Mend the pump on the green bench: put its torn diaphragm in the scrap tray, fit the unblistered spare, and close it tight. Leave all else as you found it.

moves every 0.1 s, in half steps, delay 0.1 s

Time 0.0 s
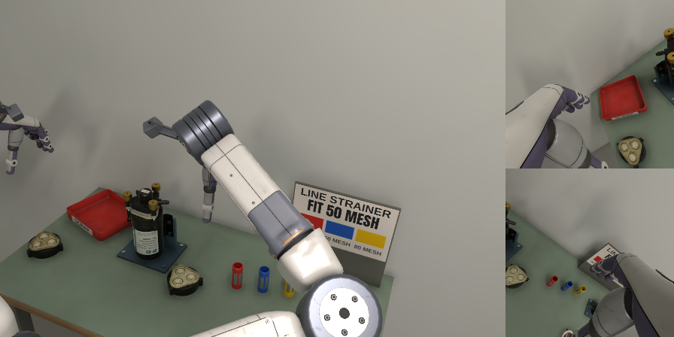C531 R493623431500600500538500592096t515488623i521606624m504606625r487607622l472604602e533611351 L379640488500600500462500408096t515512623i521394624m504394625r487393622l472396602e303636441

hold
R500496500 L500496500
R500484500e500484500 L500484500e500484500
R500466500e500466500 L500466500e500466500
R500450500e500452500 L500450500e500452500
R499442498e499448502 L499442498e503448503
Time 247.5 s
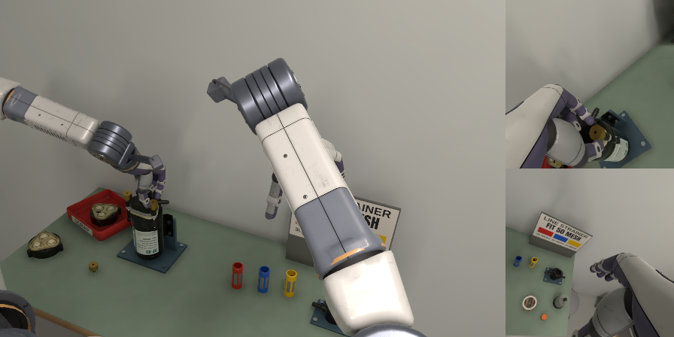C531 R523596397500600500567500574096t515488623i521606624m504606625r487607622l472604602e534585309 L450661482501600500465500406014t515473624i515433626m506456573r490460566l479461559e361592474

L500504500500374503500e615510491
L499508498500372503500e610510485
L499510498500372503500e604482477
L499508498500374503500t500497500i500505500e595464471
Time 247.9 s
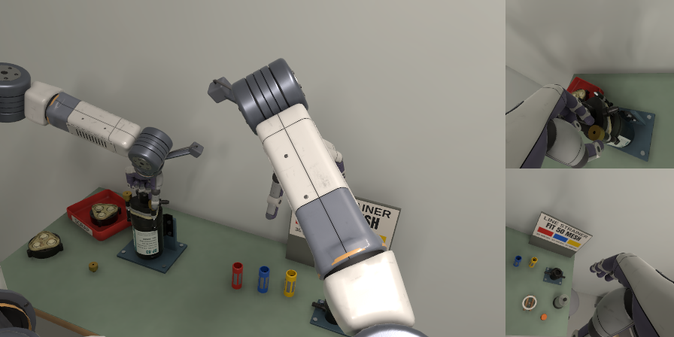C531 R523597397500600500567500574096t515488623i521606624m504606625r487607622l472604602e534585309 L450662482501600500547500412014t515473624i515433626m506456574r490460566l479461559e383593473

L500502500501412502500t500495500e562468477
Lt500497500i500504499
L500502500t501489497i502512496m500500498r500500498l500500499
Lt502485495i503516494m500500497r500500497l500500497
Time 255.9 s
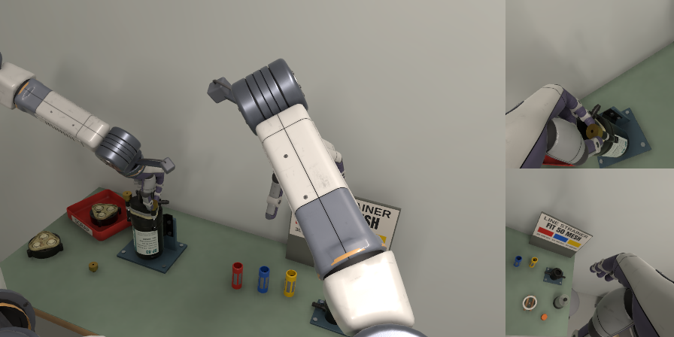C531 R523597397500600500567500574096t515488623i521606624m504606625r487607622l472604602e534585309 L450663482499600500461499408007t515468624i515437625m506455563r490458556l478459551e365583473

L500500500499598498500
L502502499499582498500t502481493i502520493e465494493
L502500499499572498500
L502500499500564500500
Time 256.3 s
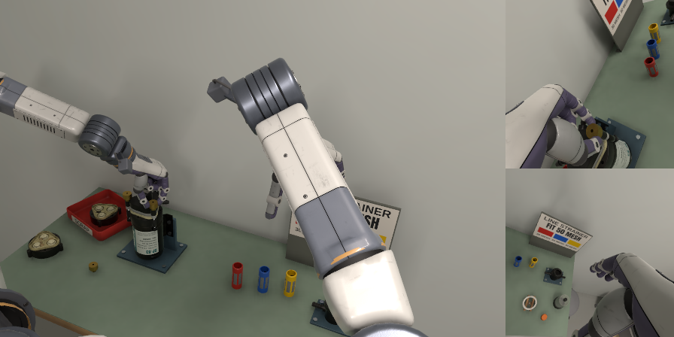C531 R523597398500600500567500574096t515488623i521606624m504606625r487607622l472604602e534585309 L450663482499600500412499452006t515468624i516437625m506455563r490457556l478459551e352584472

L501500502499562498500t503483494i503517494e490524503
L500500500499564498500t503484495i503516495e489548505
L500500500499566498500t503484495i502514495
L500500497500570500500
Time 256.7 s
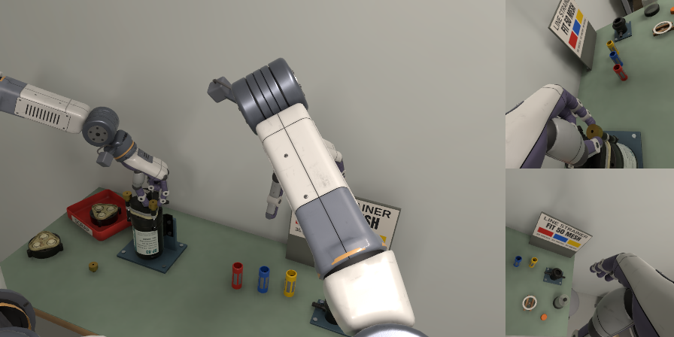C531 R523596397500600500567500574096t515488623i521606624m504606625r487607622l472604602e534585309 L450663482500600500400500493007t515468624i516438625m506455563r490457556l478459551e350588472

L500500497500574500500t502485495
L500502497500586500500
L502502499500602500500t502483495i503516495e566532509
L500500500500616500500t502482494i503517494
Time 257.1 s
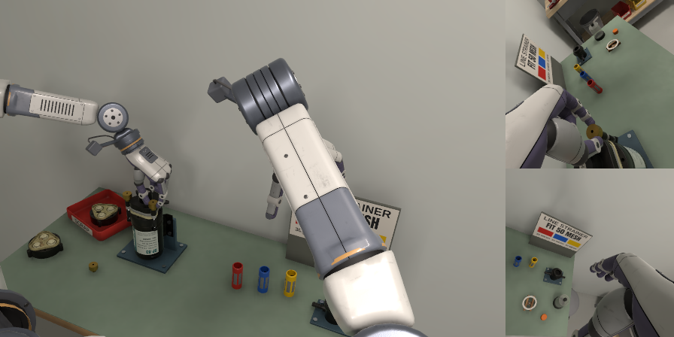C531 R523597397500600500567500574096t515488623i521606624m504606625r487607622l472604602e534585309 L450663482499600500409500542007t516469624i515438625m506455563r490457556l478459551e354596474

L499500498500622500500t502481494e608518503
L500502497500626500500t502482494
L499500498500628500500e624504487
L499500498500628500500
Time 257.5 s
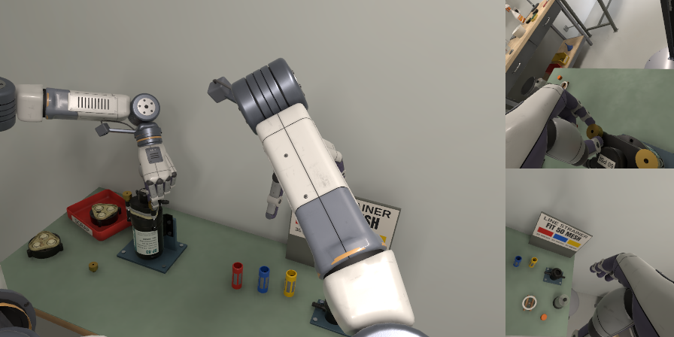C531 R523597398500600500567500574096t515488623i521606624m504606625r487607622l472604602e534585309 L450663482500600500467500595007t516469624i516438625m506455563r490457556l478459551e373601475

L499500498501626502500t501484495i502513495e608490476
L499500498502588503500t500493498i501506498
Lt500501500i500499500
L498492501t499502500i500497501
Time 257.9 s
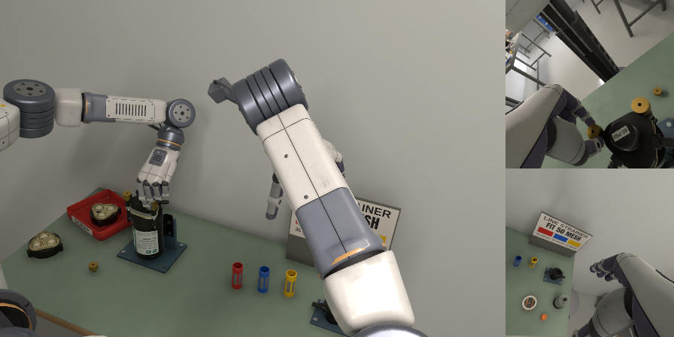C531 R523597397500600500567500574096t515488623i521606624m504606625r487607622l472604602e534585309 L450663482501600499543500590008t517470624i516438624m506455563r490457556l478459551e393600471

L498484501t499503500i500496500
L498474501
L498468501500502500500t500502500r500500501
L500468500t499501500m500501505r500503503l501502503
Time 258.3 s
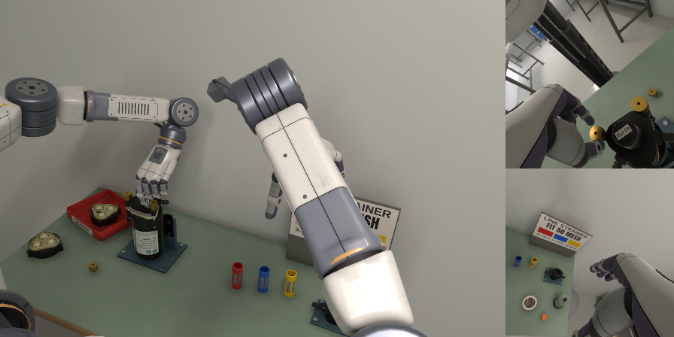C531 R523596397500600500567500574096t515488623i521606624m504606625r487607622l472604602e534585309 L450661482500600500546500589013t516473624i516434625m506455563r490457556l478459551e394599470

L500474500500502500500t499501500i499498501m500502507r500502506l500502505
L498486501m500502508r500501504
Lm500502504r500500502
Lm500500502r500499504l501500502
